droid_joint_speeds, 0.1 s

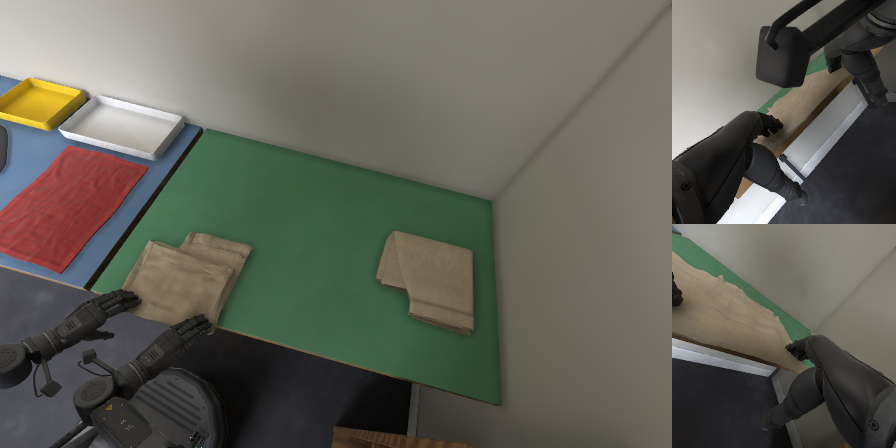R joints 23 28 -91 102 -43 -91 107, 344 -101 -9, 49 -12 -87, 84 -19 50, 96, tips 15 -13 123, 21 108 123, 4 106 125, -12 107 122, -28 105 102. L joints -3 35 -64 109 -60 -50 90, 303 80 -9, 48 -12 -87, -84 20 -50, 96, tips 15 12 123, 21 -106 124, 4 -106 125, -13 -107 122, -28 -104 102. Torso joints 378. Base. Camera 303 -453 885, 52 15 -84, 43 -89 11

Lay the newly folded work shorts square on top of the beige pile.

[-0.03, -0.06, -0.03, -0.17, -0.21, -0.03, 0.14, 0.00, 0.000, 0.000, 0.000, 0.002, -0.019, 0.011, 0.000, -0.011, -0.002, 0.002, -0.017, 0.005, 0.000, 0.000, 0.000, -0.04, -0.06, 0.00, -0.14, -0.38, 0.03, 0.24, 0.00, 0.000, 0.000, 0.000, -0.001, 0.013, 0.003, 0.000, 0.000, 0.000, 0.000, 0.000, 0.000, 0.000, 0.000, 0.000, 0.000, 0.000, 0.000, 0.00]
